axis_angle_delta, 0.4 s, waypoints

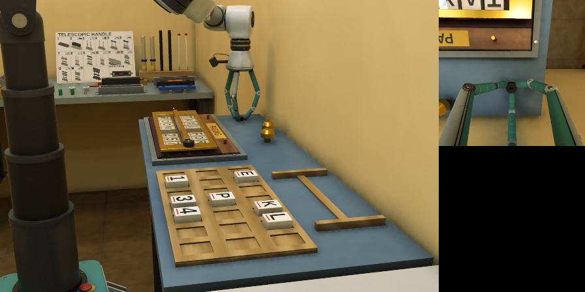R 597 77 12, 0 0 -100, 64 77 0, 21, tips 0 -18 199, 14 8 199, -14 8 199. Base. Camera 26 -1263 360, 34 90 -29, 94 -35 0

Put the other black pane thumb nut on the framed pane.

position: -0.1 0.0 1.7; gripper: 0.5; thumb: 0.0 1.0 -0.3; index: -1.3 -0.8 -0.5; middle: 1.3 -0.8 -0.5
base: 0.0 0.0 0.0
